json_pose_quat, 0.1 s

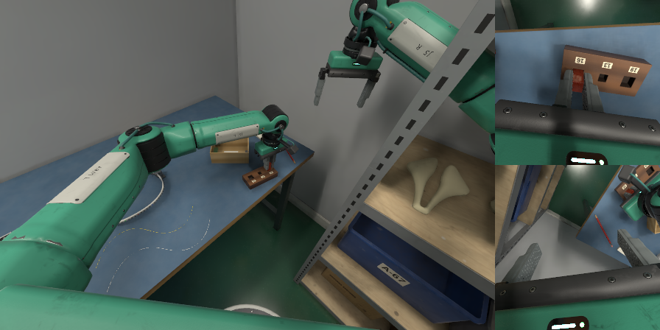R 662 -197 327, 0 0 -100, 0 100 0, 110. L 659 -23 51, 0 0 -100, -60 80 0, 14. Camera 137 7 596, 68 7 -73, 10 -99 0
{"right": {"position": [0.662, -0.197, 0.327], "rotation": [0.001, 0.001, -1.000, 0.000], "gripper": 0.110}, "left": {"position": [0.659, -0.023, 0.051], "rotation": [0.001, 0.314, -0.949, 0.000], "gripper": 0.014}}

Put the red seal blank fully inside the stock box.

{"right": {"position": [0.663, -0.197, 0.327], "rotation": [0.000, 0.001, -1.000, 0.000]}, "left": {"position": [0.659, -0.022, 0.060], "rotation": [0.000, 0.314, -0.949, 0.001], "gripper": 0.001}}
